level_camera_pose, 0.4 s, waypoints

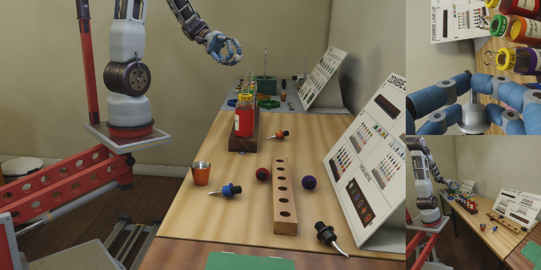R 111 128 1315, 59 38 -71, -40 91 15, 0, tips 18 -8 142, 18 5 141, -18 18 146, -18 -18 146. Base. Camera 400, 0 31 95, 100 1 0
R528532579559538429460591515000t500500500i500500500m500500500r500500500 B500500500

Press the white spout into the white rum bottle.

R535530596580512442450566444013t500493503i500510504m500495499r500505499
